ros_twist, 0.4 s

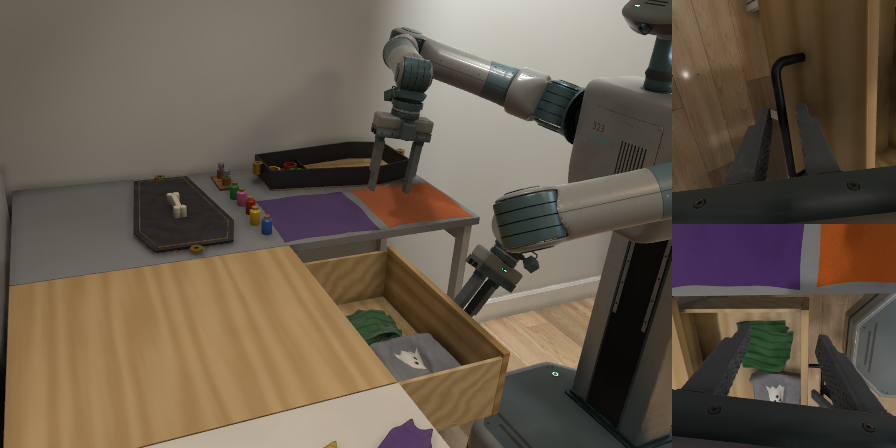R 496 -289 892, 13 1 -99, -98 18 -13, 74. L 435 -49 661, 59 0 -81, 81 0 59, 28. Base. Camera 1188 907 1423, -39 -82 -42, -91 40 6

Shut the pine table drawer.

right_twist: {linear: {x: 0.000, y: 0.000, z: 0.000}, angular: {x: 0.00, y: 0.00, z: 0.00}}
right_gripper: {position: 0.074}
left_twist: {linear: {x: 0.000, y: 0.001, z: 0.000}, angular: {x: 0.00, y: 0.00, z: 0.00}}
left_gripper: {position: 0.000}
cmd_vel: {linear: {x: 0.000, y: 0.000}, angular: {z: 0.000}}
